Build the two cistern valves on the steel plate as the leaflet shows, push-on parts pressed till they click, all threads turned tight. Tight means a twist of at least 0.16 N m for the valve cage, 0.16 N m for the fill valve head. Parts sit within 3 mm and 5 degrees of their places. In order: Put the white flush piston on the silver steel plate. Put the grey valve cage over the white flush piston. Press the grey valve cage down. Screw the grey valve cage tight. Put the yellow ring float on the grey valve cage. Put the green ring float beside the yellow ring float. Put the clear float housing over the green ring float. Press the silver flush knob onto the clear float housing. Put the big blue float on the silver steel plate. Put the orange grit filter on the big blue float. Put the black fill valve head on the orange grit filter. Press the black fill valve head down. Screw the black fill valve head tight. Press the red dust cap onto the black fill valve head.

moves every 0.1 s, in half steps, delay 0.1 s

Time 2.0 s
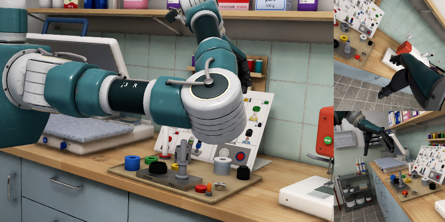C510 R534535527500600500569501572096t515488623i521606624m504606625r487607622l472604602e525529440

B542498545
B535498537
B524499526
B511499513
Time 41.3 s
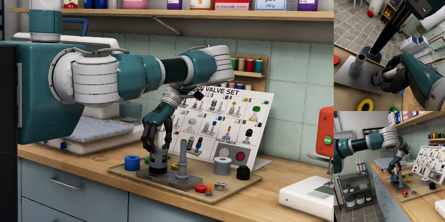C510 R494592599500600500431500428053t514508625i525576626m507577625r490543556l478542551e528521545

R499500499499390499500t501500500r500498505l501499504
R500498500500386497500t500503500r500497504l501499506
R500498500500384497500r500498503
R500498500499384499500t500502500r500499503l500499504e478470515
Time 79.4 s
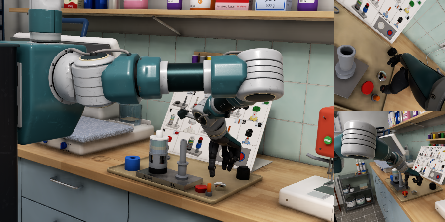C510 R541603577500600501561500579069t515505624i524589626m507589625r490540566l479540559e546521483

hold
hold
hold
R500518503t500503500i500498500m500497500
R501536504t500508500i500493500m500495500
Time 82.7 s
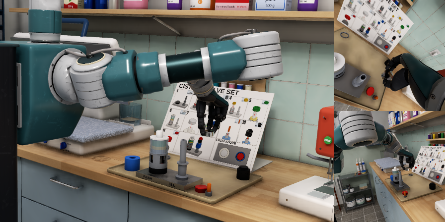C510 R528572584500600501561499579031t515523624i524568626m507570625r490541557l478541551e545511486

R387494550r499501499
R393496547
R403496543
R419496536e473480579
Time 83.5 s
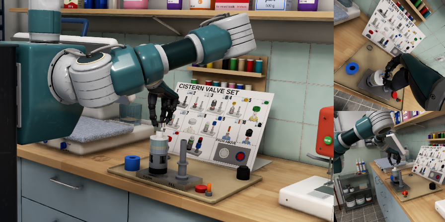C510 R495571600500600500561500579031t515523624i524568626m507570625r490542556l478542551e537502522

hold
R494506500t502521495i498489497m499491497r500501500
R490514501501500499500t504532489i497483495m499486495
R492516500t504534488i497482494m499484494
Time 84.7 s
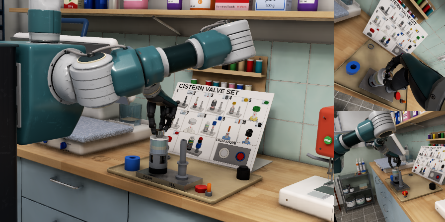C510 R494577600501600502561498579029t515524624i524567625m507570625r490543556l478542551e537506524

hold
R496508498
R496500498
R496496498
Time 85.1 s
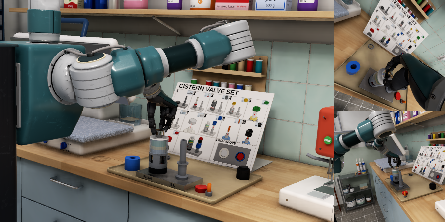C510 R494577600501600502561498579029t514524624i524567625m507569625r490543556l478542551e537506524

R497496497
R497496497
hold
hold
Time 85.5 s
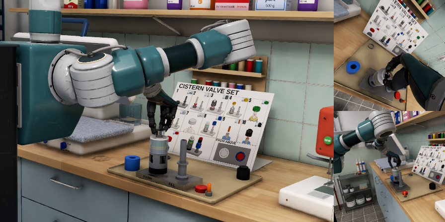C510 R494577600501600501561499579029t515524624i524567625m507569625r490543556l478542551e537505524

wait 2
R497496500t503527491i498486496m499487496
Rt501510498i499495499m500495499
R497494500t500499500i500501500m500501500
R496492501t500499500i500501500
R491478503t500499500i500501500m500502500
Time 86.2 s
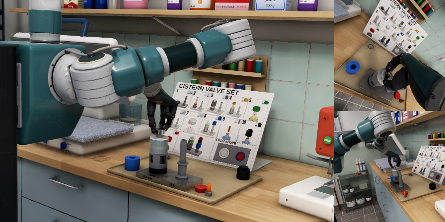C510 R494576600501600501561498579032t515523625i524568626m506570625r490543556l478542551e537505524

R484472510t500499500i500502500m500502500
R467500523499500501500t500494500i500505500m500505500r500499501l500499501
R451540538t500490500i500511500m500510500r500498504l500500503
R442568547t500487500i500514500m500515500r500499503l500499504
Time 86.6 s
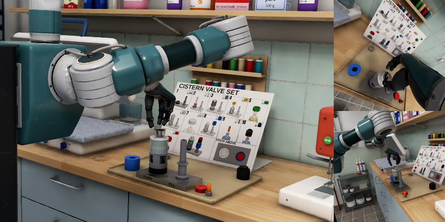C510 R491573602500600501561499579038t515520625i524572626m506574625r490543556l478542551e535503527

R439578550t501488500i500514500m500514500r500499506l501497504
R442574544500500500500m500507500r500499505l501498505
R447566540m500501500r500499505
R455554532r500500502e461532551
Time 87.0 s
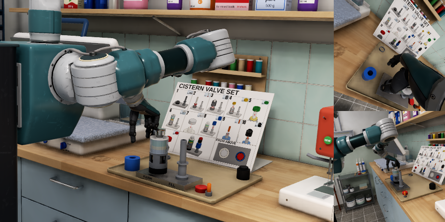C510 R479589613500600500561500579068t515506625i524588626m507590626r490540563l478539557e526513544

R465542525r500500502l500500501
R480522514
hold
R497500500l501500501
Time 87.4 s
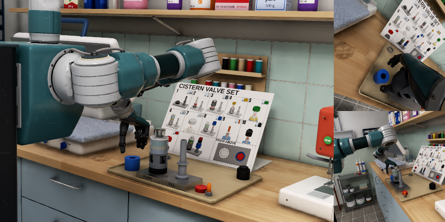C510 R472598618500600500561500579070t515504625i524589626m506589626r490540566l478539559e520518553

hold
R497504500t500502500i500499500m500497500
R500520500t500504500i500497500
R500540500
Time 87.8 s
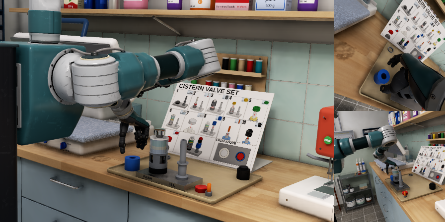C510 R472599618500600500561500579068t515505625i524588626m506587626r490540566l479539560e520519553

R500546500t500504500i500499500m500498500
R497538500t500512500i499495500m500493499r500500497l500500498
R497520500t500501500i500500499m500499500r500500499l500500499
Rt499497500i500500499m500502500r500500501l500500501
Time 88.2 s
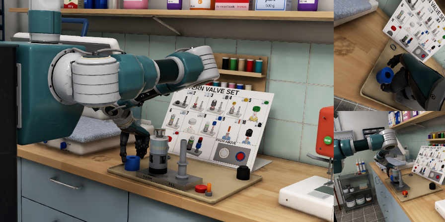C510 R472607618500600500561500579054t516514625i523584626m506582625r490540565l479539559e519524554

R499500499l500500501
Rr500500501
Ri500500501
hold
Rt500503499i500494500m500495500
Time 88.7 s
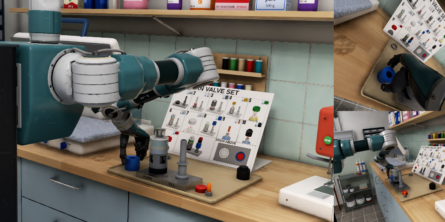C510 R473608618500600500561500579062t515509625i524586625m506585625r490540566l479539560e519524554

Rt500503500i500496500
Rt500504500i500496500m500495500
Rt500505500i500495500m500495500
Rm500495500
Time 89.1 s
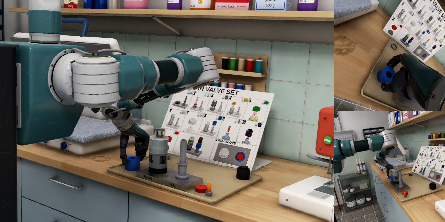C510 R473608618500600500561500579054t515512625i524581626m506580625r490540566l479539560e519524554

Rt500504500i500495500m500495500
Rt500499500i500495500m500500499
Ri500498500m500501500
Rt500506499m500497499r500500499
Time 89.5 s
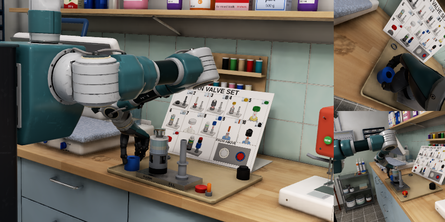C510 R473608618500600500561500579048t515514625i524576626m506577625r490540566l479539560e519524554

Rt501512499i500497499m500494499r500500497l500500498
Rt501515498i499495499m500493499l501500497
Ri499494499r500500497
R497486500i499493499m500492498r500500497l501501497
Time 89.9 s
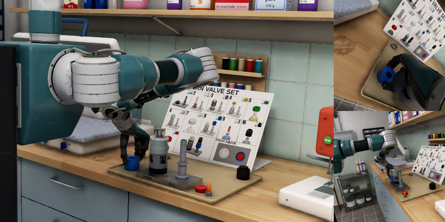C510 R473608618500600500561500579046t515515624i524575625m506577625r490540564l479539558e519524554

R497462500r500500497
R497434500r500500497l500500498
R496410498r500500497l500500498
R497394497
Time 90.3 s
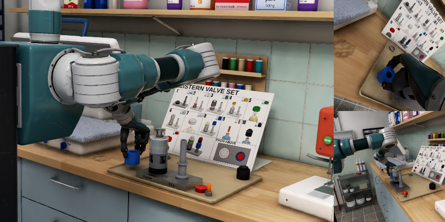C510 R473598618500600501561500579045t515515624i524575625m506576625r490540560l479540554e520516552

R497384497r500501497l500501498
R503382494
R513384485
R535406467r500501499l500501499
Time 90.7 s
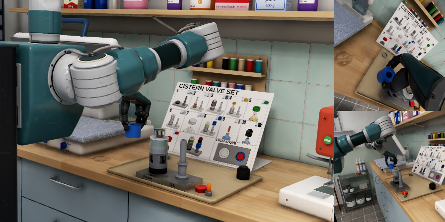C510 R473576618500600501561499579045t515515624i524575625m506576625r490541557l479541552e521506548

R564438445
R582468430
R589484423r499502499
R591490421
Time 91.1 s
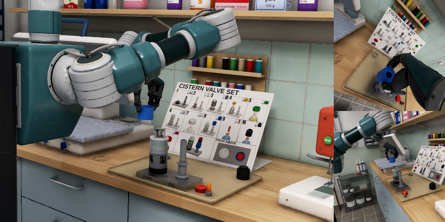C510 R486562607500600501561499579045t515515624i524575625m506576625r490541556l478542551e531499531

R589492423
R582500427e537520382
R575514434e526524392
R553530452
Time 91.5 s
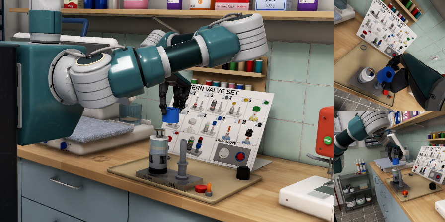C510 R505560591500600501561499579045t515515624i524575625m506576625r490543556l478542551e541502505

R525548477
R504544496
hold
R497504500
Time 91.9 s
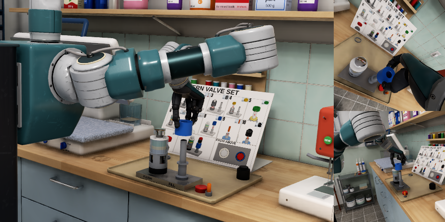C510 R513569585500600500561500579045t515515624i524575625m506576625r490543556l478542551e544509496

R497498497
hold
hold
R498508507
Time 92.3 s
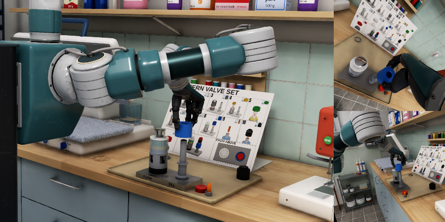C510 R513569584500600501561500579045t515515624i524575625m506576625r490543556l478542551e544509496

R500516508
R500516506
R499510501
R497512500
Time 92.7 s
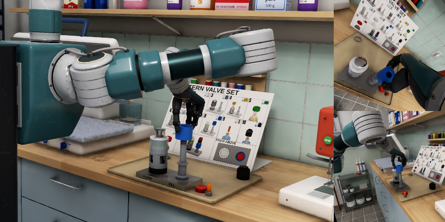C510 R514572586500600501561500579045t515515624i524575625m506576625r490543556l478542551e544510497

R497518500
R496526501
R496534501
R496544498
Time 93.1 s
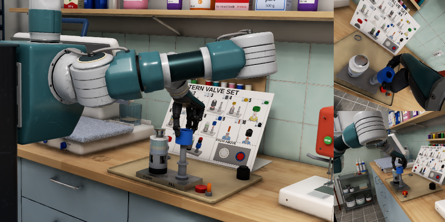C510 R514576586500600501561500579045t515515624i524575625m506576625r490543556l478542551e545512498

R497548500
R497546500
R497540500
R497530500e500510506
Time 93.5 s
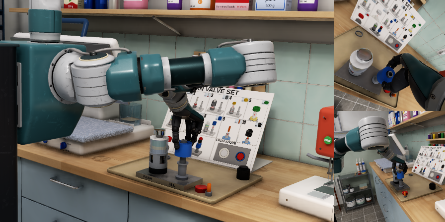C510 R514586586500600500561500579045t515515624i524575625m506576625r490543556l478542551e545517500

R497520500
R497508500
hold
hold
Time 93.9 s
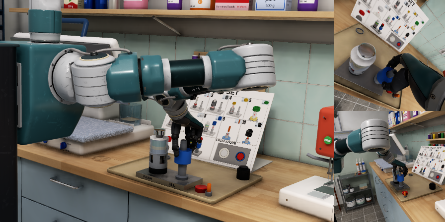C510 R514590586500600501561500579045t515515624i524575625m506576625r490543556l478542551e545518501

Rt500507500i500497500m500497500
Rt500501500i500500501m500499500
R496498498t500499500i500501500m500501500
R497494497t500499500i500502500m500502500
R503478492499504499500t500498500m500502500
R512466480500510500500t500497500i500503500m500503500
R531490454500518500500t500494500i500508500m500507500r500498504l501498502
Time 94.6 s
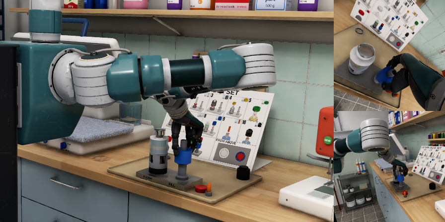C510 R514589585500600500562500579050t515513624i524577626m506578625r490543556l478542551e545517500

R550526430500526500500t500496500r500499503l501498503
R558550422500530500500t500498500r500498507l500498505
R555554425500528500500l500499504
R545546437500522500500r500500504
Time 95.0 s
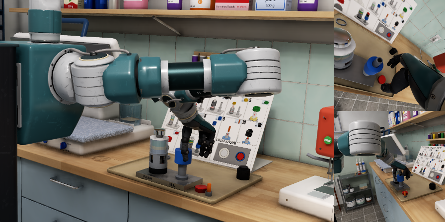C510 R526593571500600501576500565062t515508624i524585626m506585625r490541562l478539556e546523482

R534534451499514499500r500500502l501500502
R518518472r500500502
Rl500500502
hold
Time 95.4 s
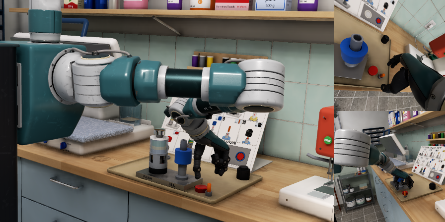C510 R532599562500600500582500558062t515508624i524585626m506585625r490541565l479539558e545526475

Rr500500501l500500501
R499502501t500503500i500498500m500497500e500494500
R500514506t500509500i500492500m500492500
R501526510t500512500i500489500m500488500
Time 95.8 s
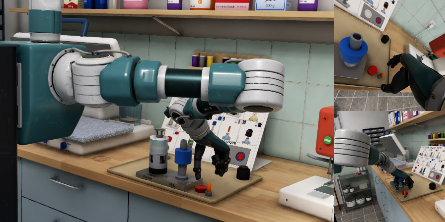C510 R532600562500600500581500558059t515510624i524584626m506583625r490541566l478539559e545525476

R500536506t500511500i500488500m500488500
R499536501t500510500i500488500m500489500
R497522500t500509500i500494500m500495500
Rt500503500i500496500m500496500
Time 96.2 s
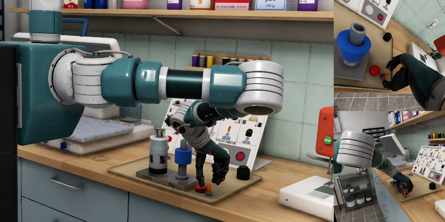C510 R533607563500600500581500558033t515522625i524570626m506570625r490541566l478539559e546527479

Rm500499500
Rt500503499i499496499m500497499r500500499
Rt500503500i500496500m500497500r500499500
Rt500504500i500494500m500495500
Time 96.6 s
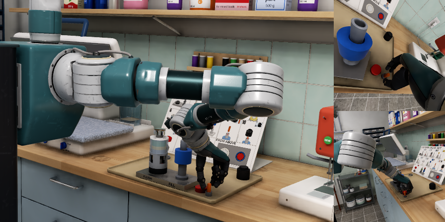C510 R533608563500600500581500558025t515526624i524566626m506566625r490541566l478539559e546528479

Rt500504500i500495500
Rt500504500i500494500m500495500
Rt500504500i500494500m500495500r500501500
Rt500504500i500494500m500495500
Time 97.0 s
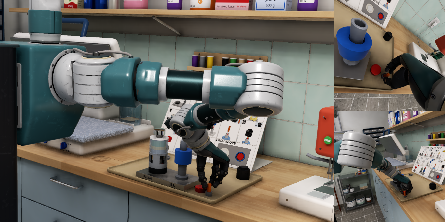C510 R533608563500600500581500558014t515531624i524559626m506561625r490540566l478539559e546528479

Rt500504500i500494500m500495500
Rt500504500i500495499m500495500
Rt500501500i500498499m500499500
Rt500507498i499497499m500498499r500500499l501500499
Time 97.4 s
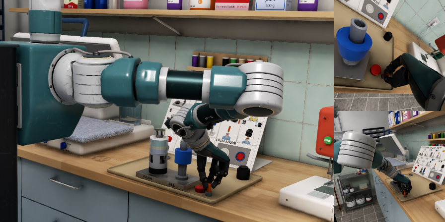C510 R533608563500600500581500558004t515534625i524552626m507555626r490540566l478539559e546528479

Rt501512496i499496498m499496497r500500497l501500497
Rt501513496i498494498m499494497
R496496498t501512496m499494497r500500497l501500497
R496476498t501512496m500492496r500500497l501501497
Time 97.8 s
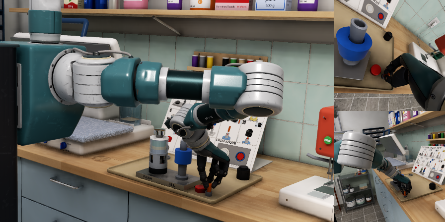C510 R533608563500600500581500558002t515536624i524551625m506556625r490540564l479539557e546528479

R497450500500498500500i499494498
R494426503500494500500t500508498i499496499m500494498r500500497l500500498
R488410508500490500500l500500498
R474404525500488500500i499497499r500501497l500500498e497460506
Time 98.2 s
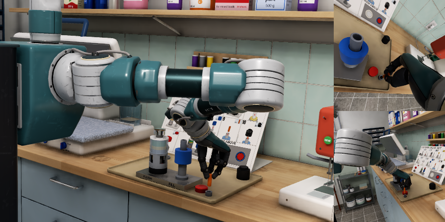C510 R532598564500600500580500560001t515536624i524550625m506556625r490540560l479540554e545525476

R459406544500488500500m500494497l500501498e502452534
R449414560500486500500
R442424564500486500500t501510497r500501498l500501499
R443432562500488500500
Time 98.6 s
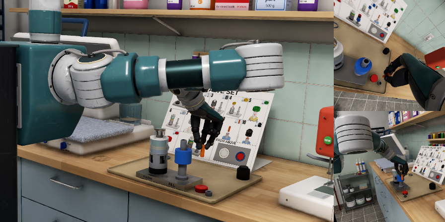C510 R525579572500600501574500567002t515536624i524550626m506555626r490541557l479540552e545515482

R446444557500490500500r500501499l500501499
R459472542500494500500r499502499
R473500526500496500500t500511496
R487510512m499493496
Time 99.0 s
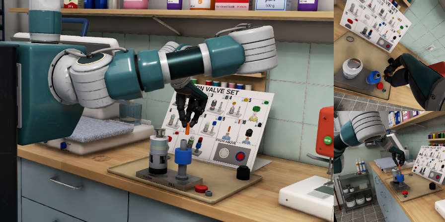C510 R515568584500600500569500572002t515536624i524550626m507555626r490542556l478542551e544508497

hold
Ri499496498
hold
R494500500501500499500t500511496
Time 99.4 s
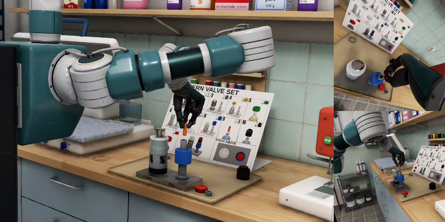C510 R514569585500600500569500573001t515537624i524550625m506555625r490543556l478542550e544508499

R492506500509500497500t500512496
R490512498514500495500m500492496
R493512496
R496510498
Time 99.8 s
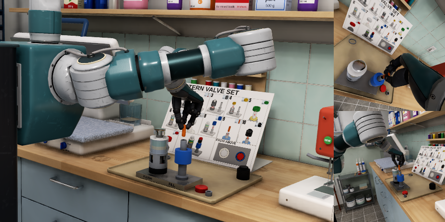C510 R513570585502600506569495572001t515537624i524550625m506555625r490543556l478542550e544510498

R497512500e500500500
R496514501
R497518500
R496524498
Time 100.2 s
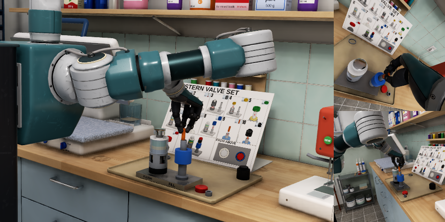C510 R513573585502600507569493572001t515537624i524550625m506555625r490543556l478542550e544510499

R496522498
R496516498
R496508498
hold
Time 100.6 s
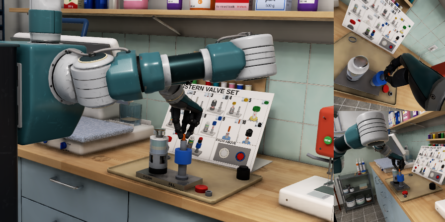C510 R513578585502600507569493572001t515537624i524550625m506556625r490543556l478542550e545513500

R494500500
hold
Rt500509497i499498499m499493497
Rt500503499i500499500m500498499
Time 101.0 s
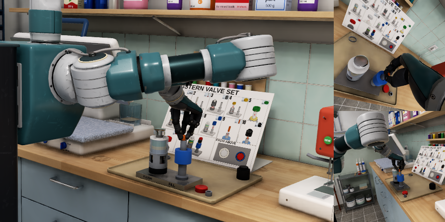C510 R513578585502600507569493572001t515537624i524550625m506556625r490543556l478542550e545513500

R497498500t500499500i500501500m500501500
R497496500t500498500i500501500
R497490500t500498500i500502500m500501500
R497470500497496500500t500498500i500503500m500502500
